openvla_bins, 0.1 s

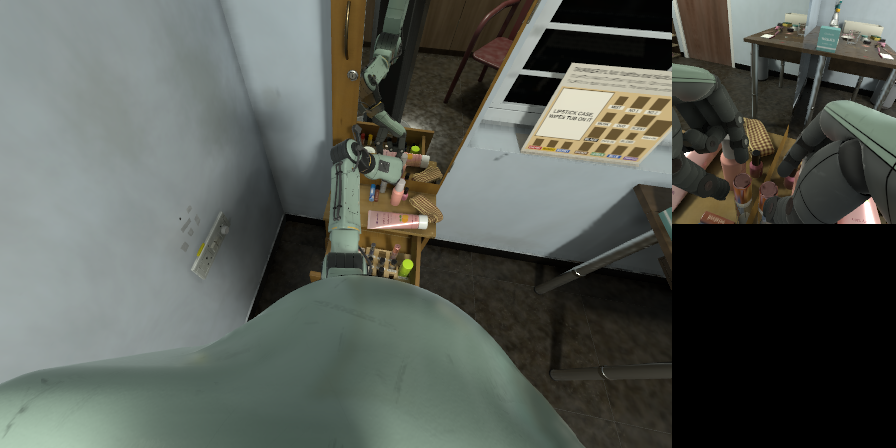R 182 -185 966, 13 4 99, 98 15 -14, 14, tips 19 32 149, 20 79 150, 8 52 89, -13 49 79. Base. Camera 1005, 0 -51 -86

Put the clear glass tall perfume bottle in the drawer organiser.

129 129 132 131 130 132 31 128 128 128 128 128 128 128 128 128 128 128 128 128 128 128
